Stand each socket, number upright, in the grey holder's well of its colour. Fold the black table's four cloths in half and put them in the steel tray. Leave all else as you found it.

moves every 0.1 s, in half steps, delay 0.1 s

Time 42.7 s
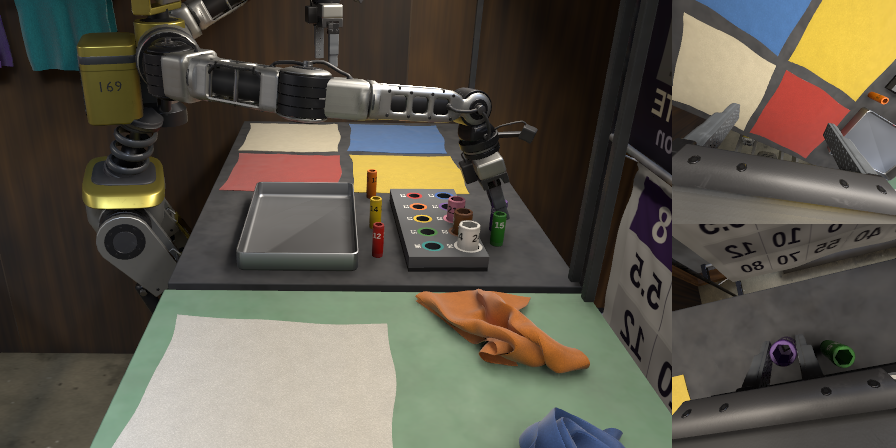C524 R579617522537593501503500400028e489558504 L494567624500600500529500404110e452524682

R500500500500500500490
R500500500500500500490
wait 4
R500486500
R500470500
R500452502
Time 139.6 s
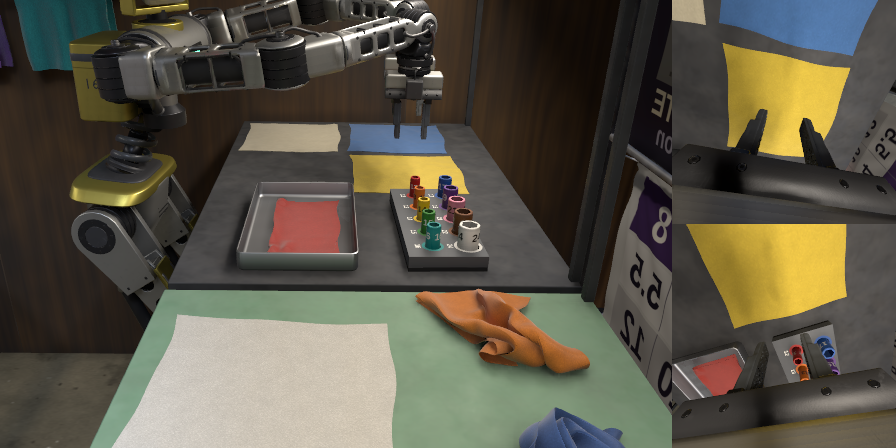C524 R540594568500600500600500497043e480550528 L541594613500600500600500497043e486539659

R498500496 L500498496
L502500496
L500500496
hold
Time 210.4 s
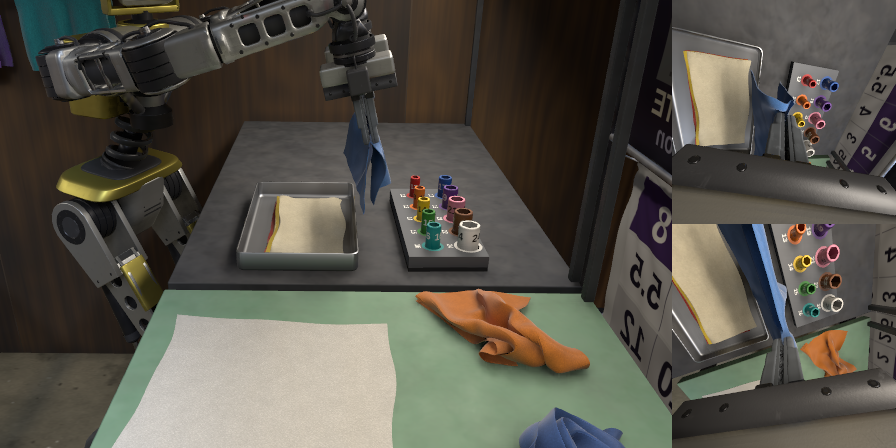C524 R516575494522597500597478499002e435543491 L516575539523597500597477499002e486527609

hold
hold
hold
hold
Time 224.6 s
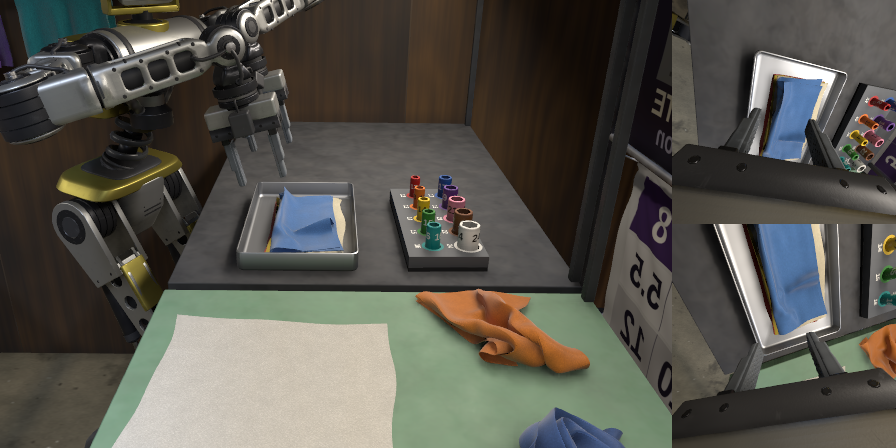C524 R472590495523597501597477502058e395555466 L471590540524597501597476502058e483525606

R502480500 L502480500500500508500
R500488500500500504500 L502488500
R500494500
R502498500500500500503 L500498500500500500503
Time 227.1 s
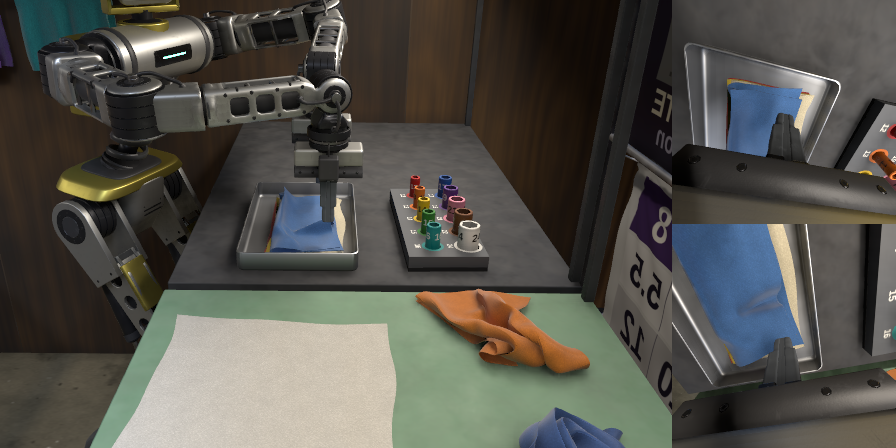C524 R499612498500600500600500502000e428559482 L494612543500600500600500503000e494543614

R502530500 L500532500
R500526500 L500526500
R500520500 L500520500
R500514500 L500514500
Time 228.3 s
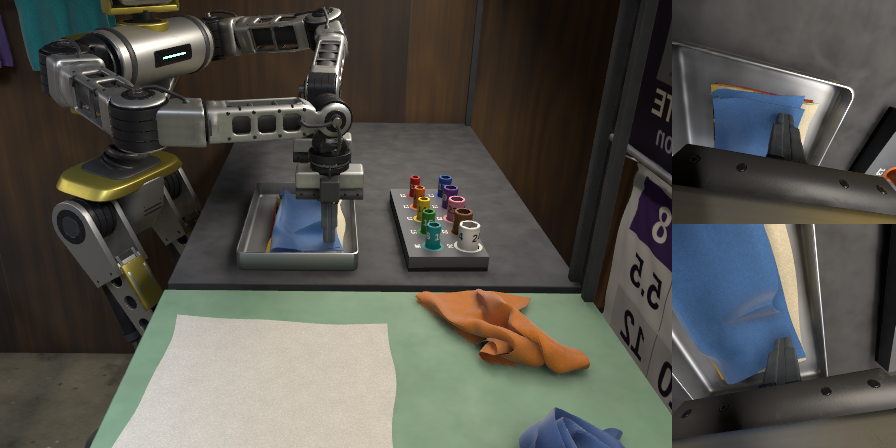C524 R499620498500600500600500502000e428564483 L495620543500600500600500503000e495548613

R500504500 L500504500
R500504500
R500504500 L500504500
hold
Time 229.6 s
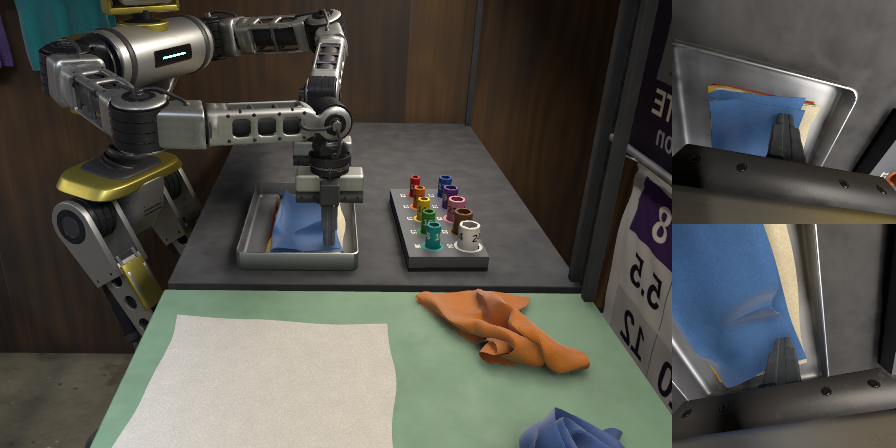C524 R499621498500600500600500502000e428565483 L495621543500600500600500503000e495549613

L500502500
R500502500 L500504502
R500502498 L498502504
R502502496 L498502504
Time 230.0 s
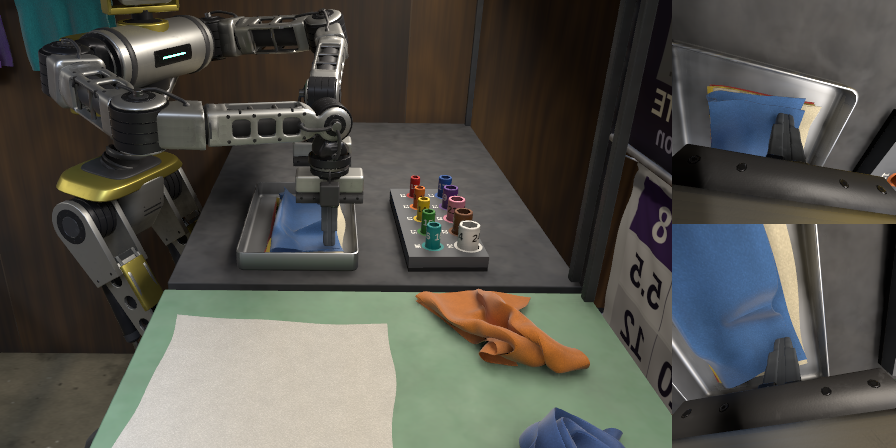C524 R499622498500600500600500502000e428565483 L495622544500600500600500503000e495549613

R502502494 L498502504
L500504506
R500502496 L500504506
R502502494 L500504506
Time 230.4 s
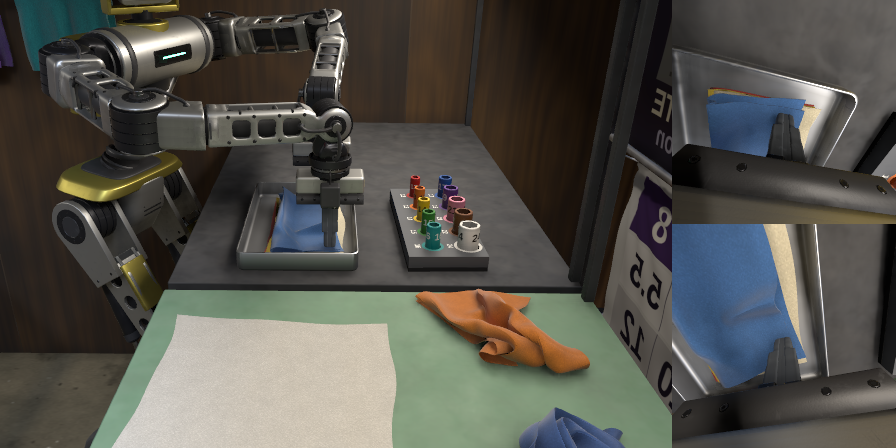C524 R499622497500600500600500502000e428565483 L494622544500600500600500503000e495549614

R502504494 L500504506
R502502496 L500504506
R502502496 L500504506
R502504496 L500504506
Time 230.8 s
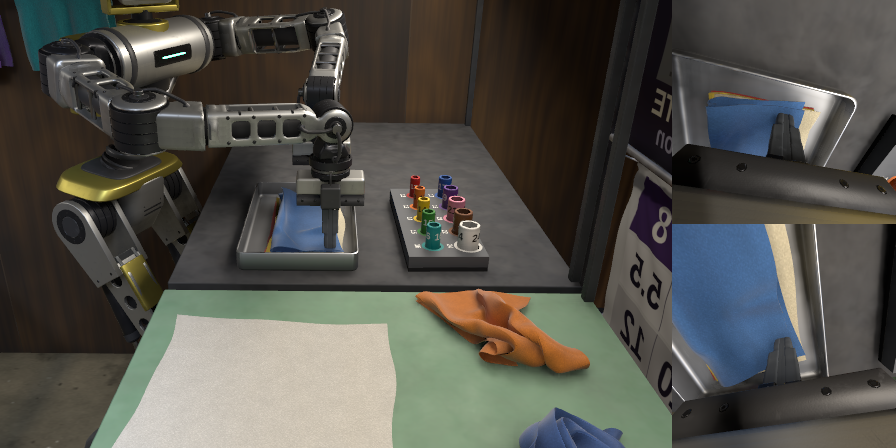C524 R499622496500600500600500502000e428565483 L494622545500600500600500503000e495549615

R502502496 L500506506
R502502494 L500506506
L500504506
L500504506
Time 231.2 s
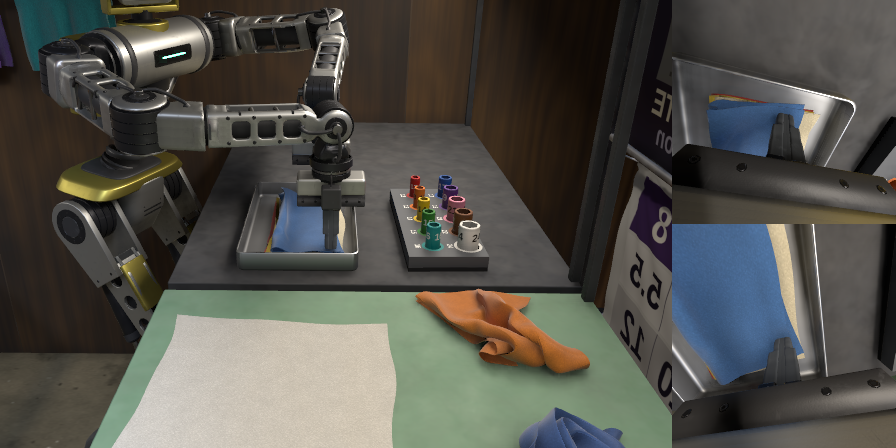C524 R500622495500600500600500502000e429565483 L494622546500600500600500503000e496549616

hold
hold
R500496498 L500498502
R500488498 L500490502
R500478498 L500480502
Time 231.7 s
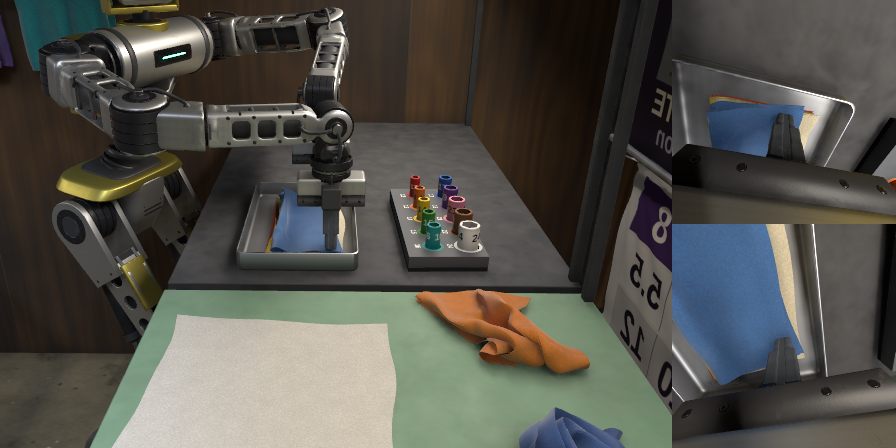C524 R500622495500600500600500502000e428565483 L494622547500600500600500503000e496549617

R500470500 L500470500
R500462500 L500462500
R498456500500500500510 L498456500500500500510
R490450500500500500509 L494450498500500500509
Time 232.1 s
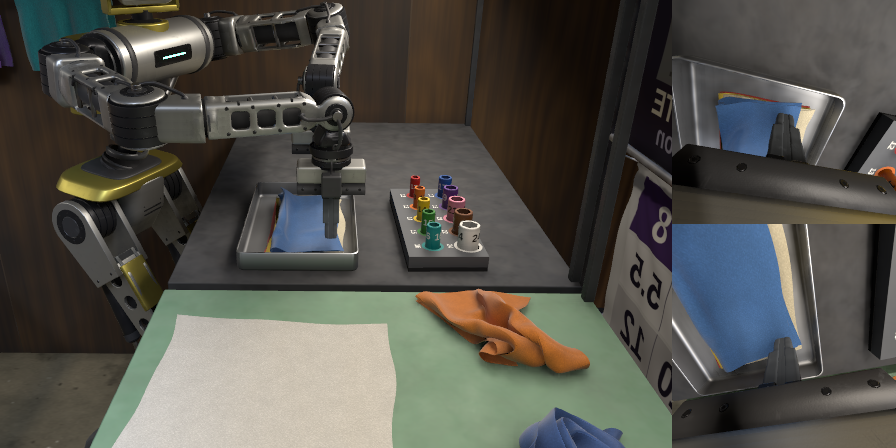C524 R500615495500600500600500502000e428562483 L494616547500600500600500503000e496545617

R482448501500500498521 L486446499500500498529
R470448501500500496500 L476448499500500494500
R460450500500500494532 L466452500500500494529
R454452500500500492500 L460452498502500494500
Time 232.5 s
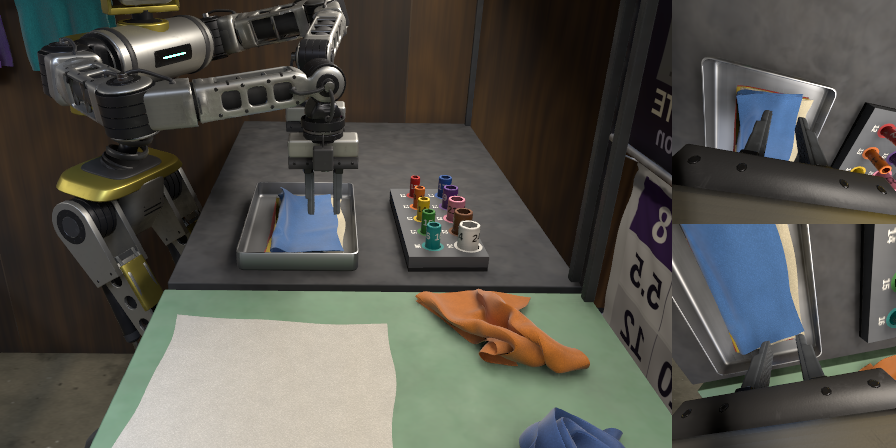C524 R496604495502600500600498502031e425558480 L491604547502600500600498503032e495539618

R450452500502500492524 L460452498502500492524
R450454500502500494500e453480474 L460452498502500492500
R450456500500500494517 L460456500500500492517
R456458500500500494500 L464460500500500494500
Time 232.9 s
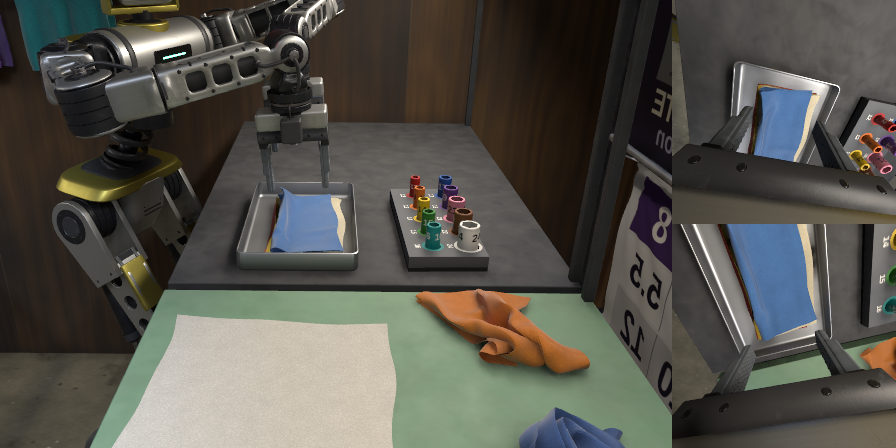C524 R485593495508600500600492502079e414554473 L482593546508600501600492503079e491532617

R462464500502500496510 L468464500502502494510
R470472499502500496500 L476472497
R478478501500500498504 L482478499500500498504
R484486501 L488486501500500498500
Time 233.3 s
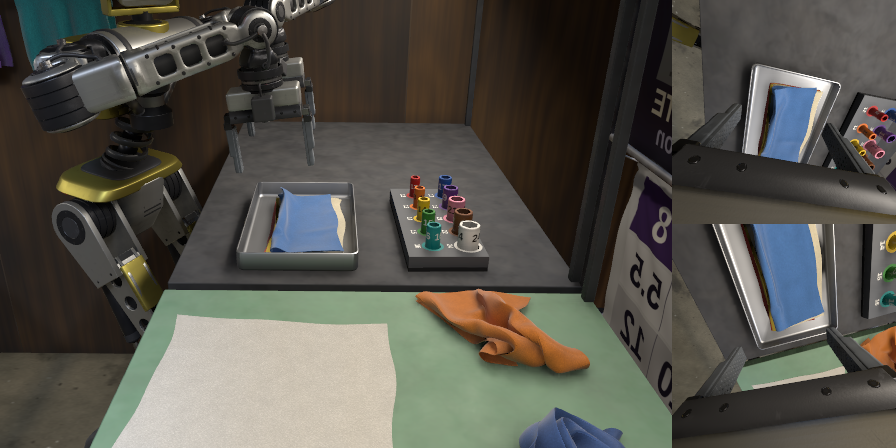C524 R476585495513599500599487502106e405552469 L475585546512599501599488502106e488526615

R490492500500500500500 L492492500500500498500
R496496500 L496496498
hold
L500500500
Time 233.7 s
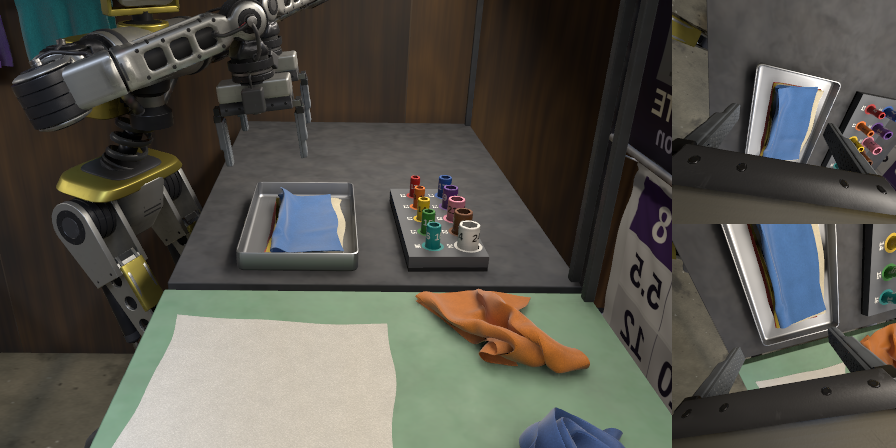C524 R474583495513599500599487502110e403551469 L473583546514599501599486502110e487524614

hold
L500502500500500500485
L502512498
L506526498500500502469
L508540496e506514496
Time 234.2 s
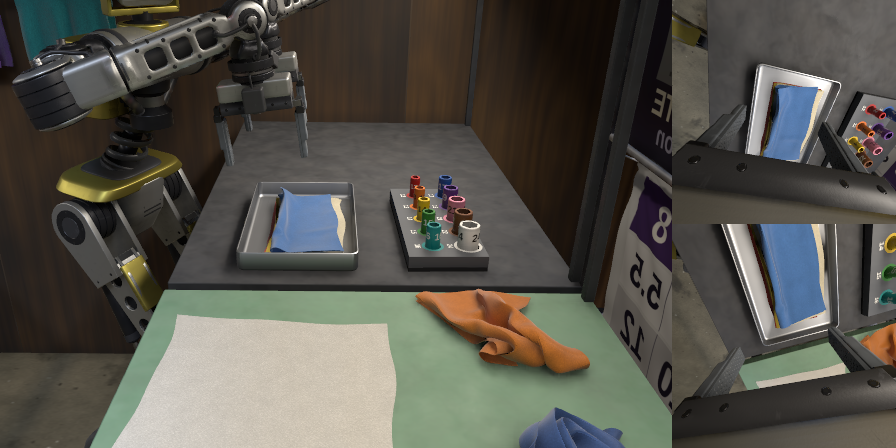C524 R474583495513599500599487502110e404551469 L473584546514599501599486502095e487525614

L510550494500500504465
L510556492500500504500
L512560491500500504466
L510558494
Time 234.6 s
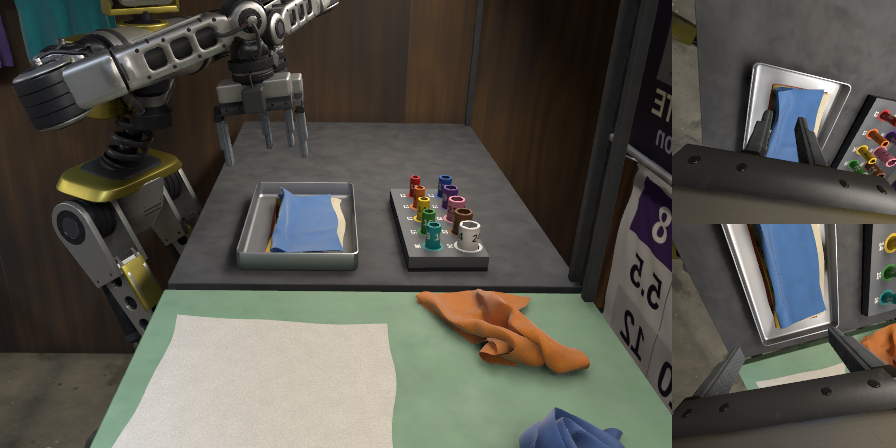C524 R474583495513599500599487502110e404551469 L475595545511599501599489502030e489530613

L508556496498500502500
L504550496
L502544498
L500534498500500500500
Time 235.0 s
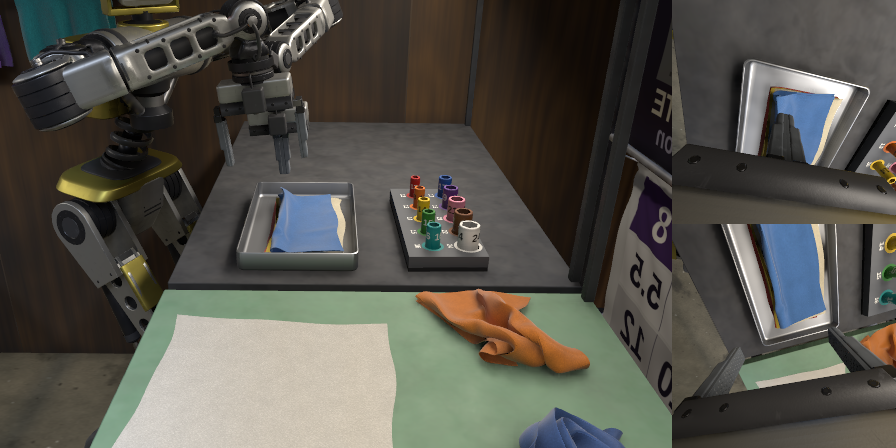C524 R474583495513599500599487502110e404551469 L477607543509600500600491502000e491537611

L498528500
L498518500
L498512500
L500506500
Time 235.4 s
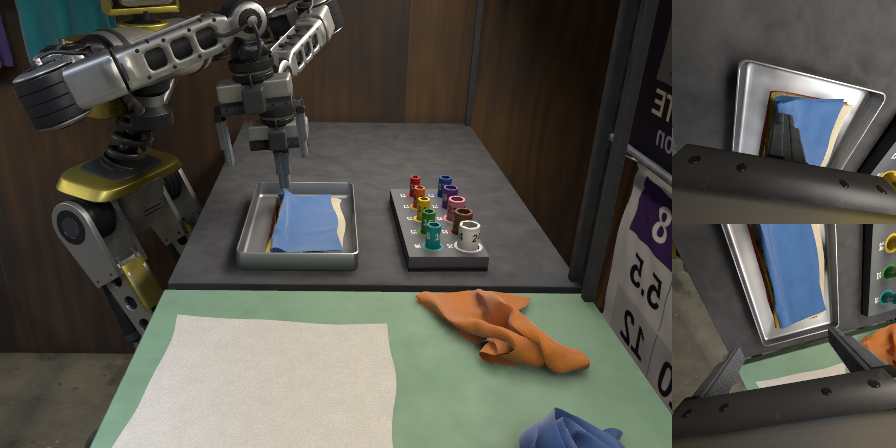C524 R474583495513599500599487502110e404551469 L476613543509600500600491502000e491540610

hold
hold
hold
L498502500
L498506500
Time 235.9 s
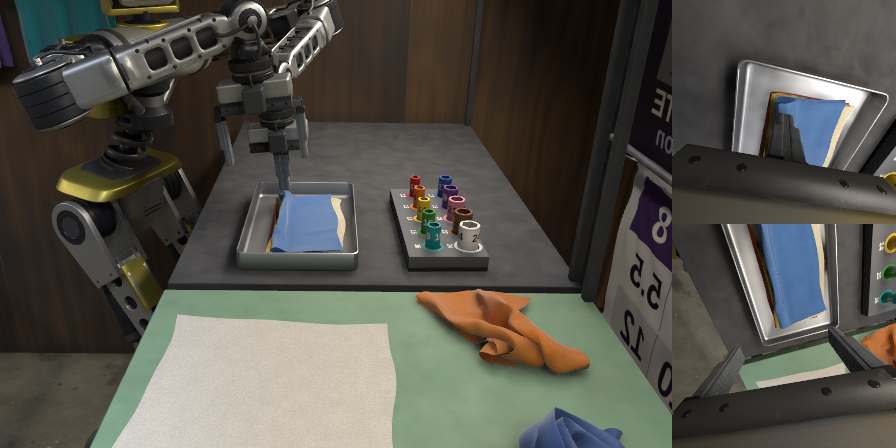C524 R474583495513599500599487502110e404551469 L476614543509600500600491502000e491540610

L498510500
L498510500
L498508500
L498508500
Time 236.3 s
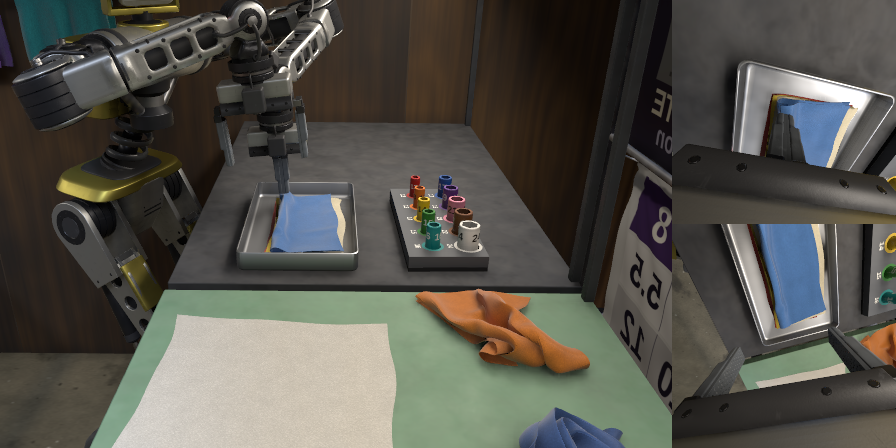C524 R474583495513599500599487502110e404551469 L476616543509600500600491502000e491541609

L498508500
L498508500
L498508500
L496508500
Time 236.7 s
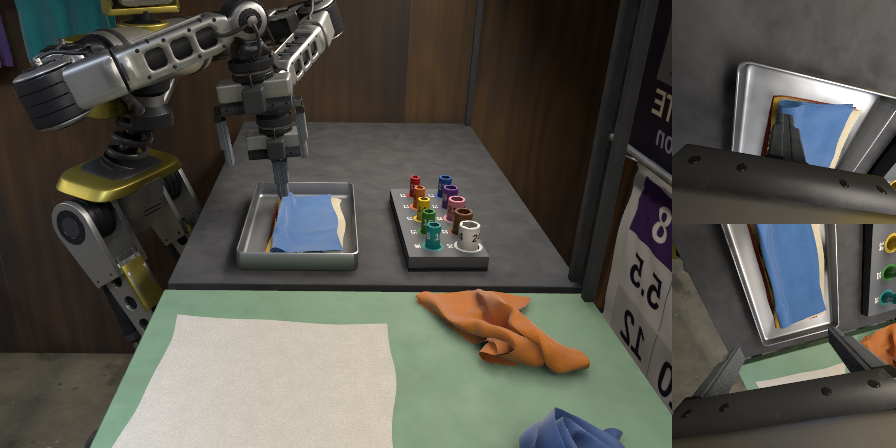C524 R474583495513599500599487502110e404551469 L475618543509600500600491502000e491542609

L496508500
L498508500
L498510500
L498508500
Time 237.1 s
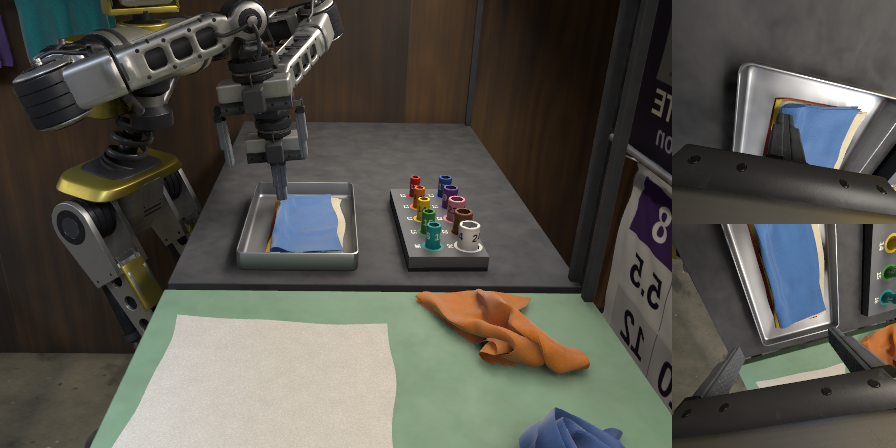C524 R474583495513599500599487502110e404551469 L475620543509600500600491502000e491543608

hold
L500502500
hold
hold
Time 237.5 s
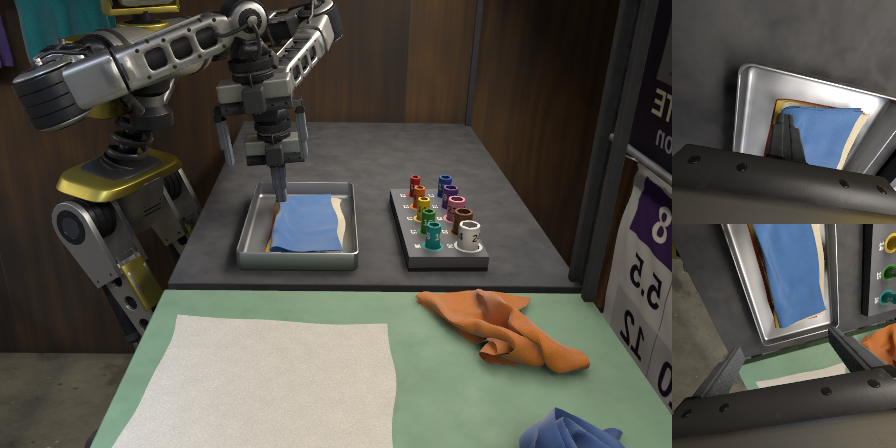C524 R474583495513599500599487502110e404551469 L475621543509600500600491502000e491544608

hold
L500494500
L500486500
L500480500
L500476500
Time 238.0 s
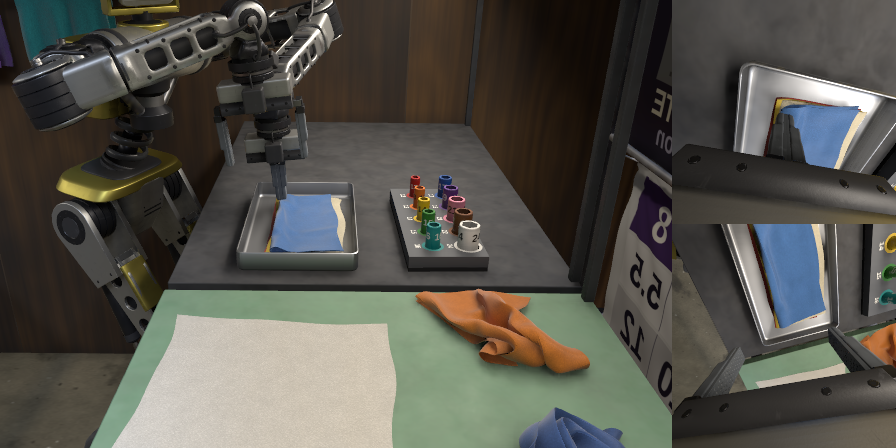C524 R474583495513599500599487502110e404551469 L475619543509600500600491502000e491543608

L500468500
L500462502500500500510
L500456504500500500507
L498450506500500500530
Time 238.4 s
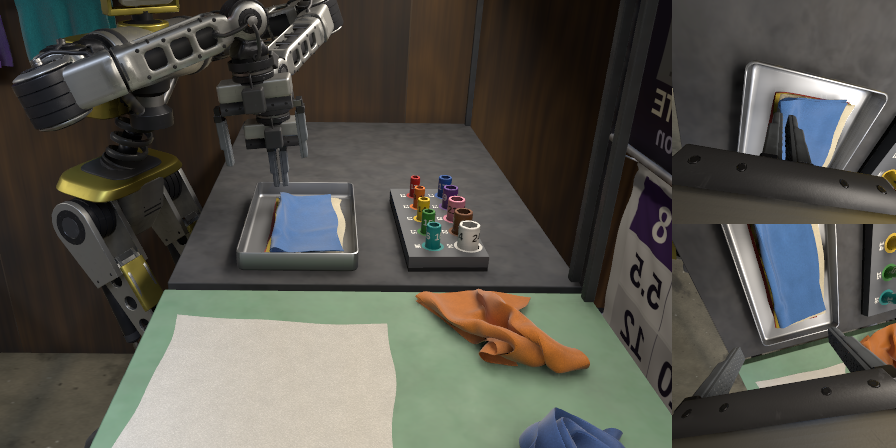C524 R474583495513599500599487502110e404551469 L475611544509600500600491502010e491540610

L496442510e495462514
L493440516500500498540
L491438520500500496532
L491438522502500496540
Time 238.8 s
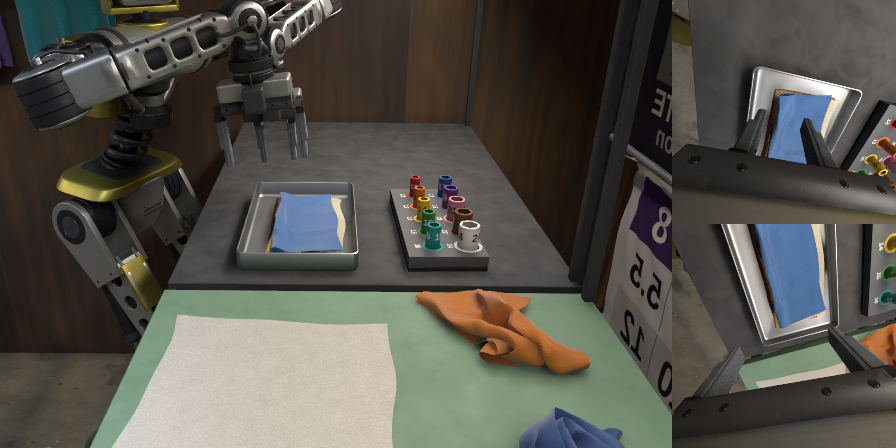C524 R474583495513599500599487502110e403551469 L473598546510599500599490502060e490532613

L493444520502500496523
L495452518500500498519
L495462514500500498500
L496472510500500498505
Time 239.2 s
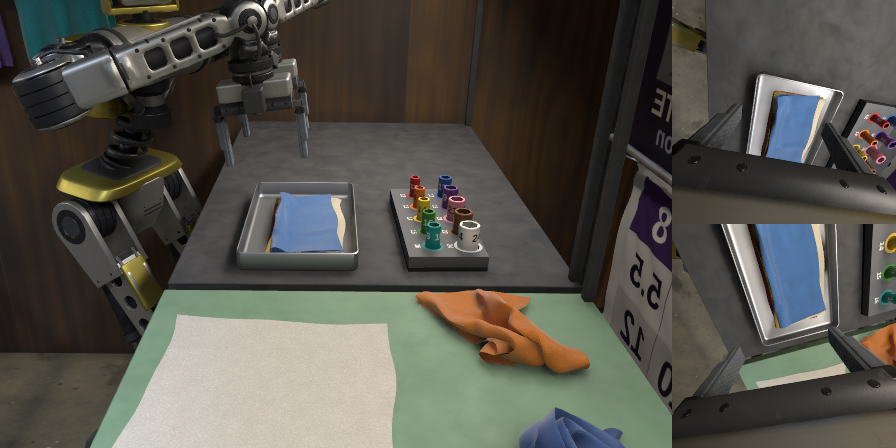C524 R474583495513599500599487502110e403551469 L472586551513599500599487502105e489525618

L498480506
L498488504
L498494502
hold
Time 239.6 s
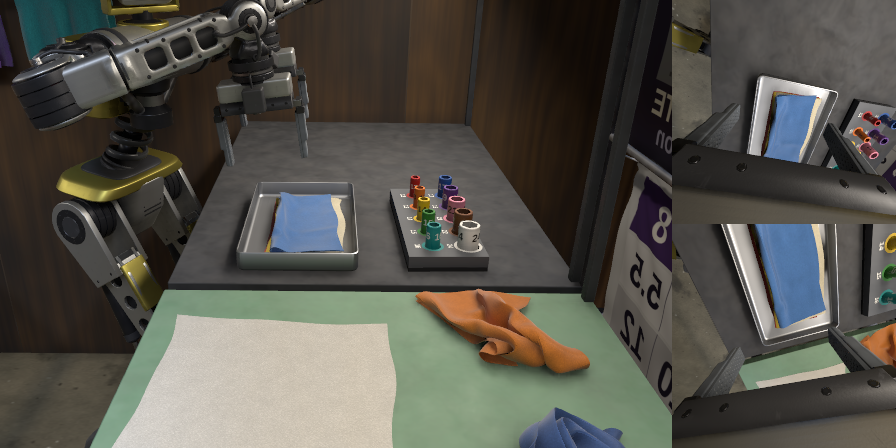C524 R474583495513599500599487502110e403551469 L471583552514599500599486502110e488523620

hold
hold
hold
hold
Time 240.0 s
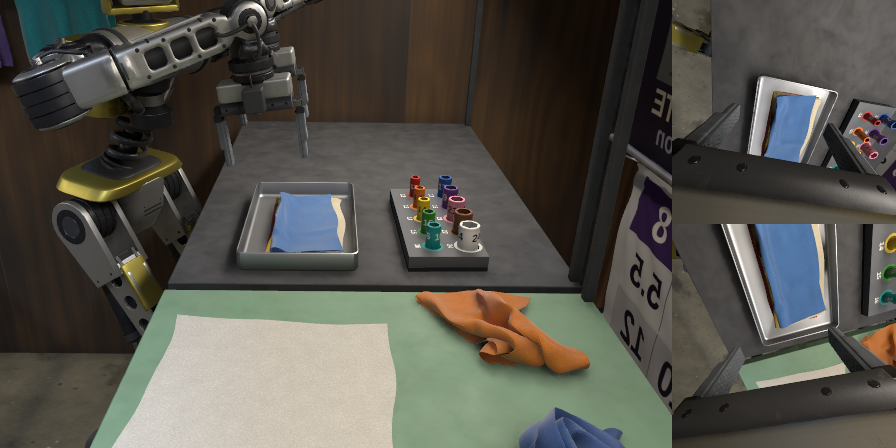C524 R474583495513599500599487502110e403551469 L471582552514599500599486502110e488523620

hold
hold
hold
hold
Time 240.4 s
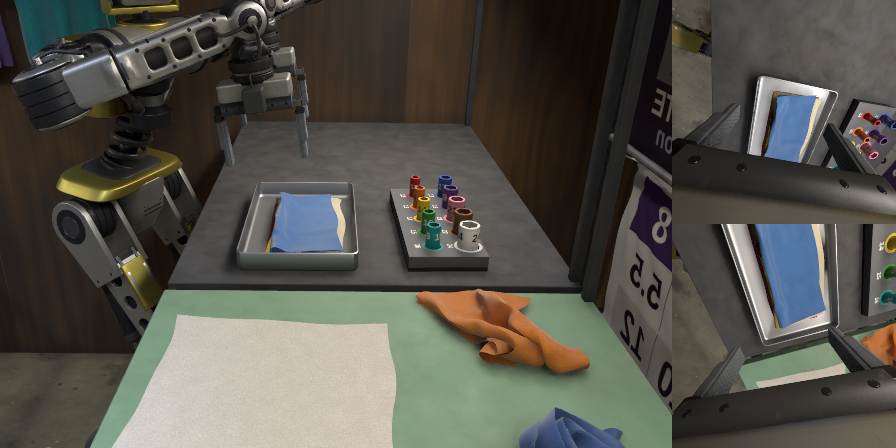C524 R474583495513599500599487502110e403551469 L471582552514599500599486502110e488523620

done
